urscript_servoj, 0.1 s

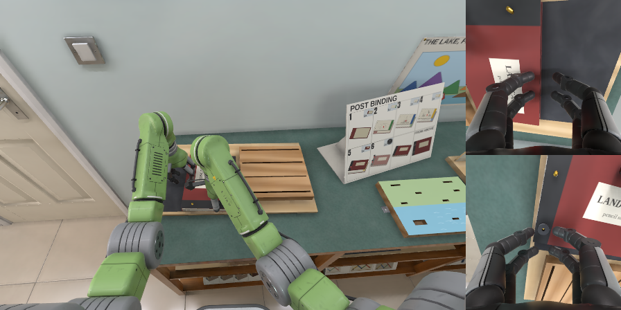R joints -33 2 46 67 108 157 132, 461 29 63, 1 -6 -100, 98 19 -1, 28, tips 18 -22 147, 18 22 147, -18 16 145, -18 -16 146. L joints 0 11 41 58 133 141 36, 567 169 49, 0 -13 -99, 3 99 -13, 28, tips 18 22 146, 18 -22 147, -18 -22 147, -18 21 147. Torso joints 687. Base. Camera 109 -1 729, 63 -2 -78, -2 -100 0
servoj([-0.5713, 0.0386, 0.8023, 1.1619, 1.8858, 2.7473, 2.2989]) # right
rq_move(198) # right
set_thumb([0.018, -0.022, 0.147]) # right
set_index([0.018, 0.022, 0.147]) # right
set_middle([-0.018, 0.016, 0.145]) # right
set_ring([-0.018, -0.016, 0.146]) # right
servoj([0.0065, 0.1869, 0.7165, 1.0051, 2.3247, 2.4563, 0.6240]) # left
rq_move(198) # left
set_thumb([0.018, 0.022, 0.146]) # left
set_index([0.018, -0.022, 0.147]) # left
set_middle([-0.018, -0.022, 0.147]) # left
set_ring([-0.018, 0.021, 0.147]) # left
set_torso([0.687])
set_base([0.000, 0.000, 0.0000])

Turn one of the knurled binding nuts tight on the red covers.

servoj([-0.5724, 0.0196, 0.8532, 1.1217, 1.9806, 2.6301, 1.9038]) # right
rq_move(197) # right
set_middle([-0.018, 0.021, 0.146]) # right
set_ring([-0.018, -0.021, 0.146]) # right
servoj([0.0059, 0.1853, 0.7144, 1.0059, 2.3240, 2.4527, 0.6254]) # left
rq_move(200) # left
set_middle([-0.018, -0.023, 0.147]) # left
set_ring([-0.018, 0.022, 0.147]) # left
set_base([0.000, 0.000, 0.0001])
